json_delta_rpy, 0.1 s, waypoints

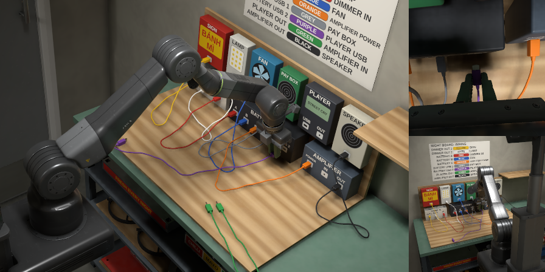R 767 -141 65, 23 1 -97, 2 -100 0, 15. Base. Camera -457 -1138 1357, 53 58 -63, 77 -63 7

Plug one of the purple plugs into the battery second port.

{"arm": {"position": {"x": 5.2, "y": 0.6, "z": 0.2}, "rotation": {"roll": 0.0, "pitch": -0.2, "yaw": 0.1}, "grip": 0.00}, "base": {"forward": -0.1, "left": 0.0, "turn_left": 0.0}}
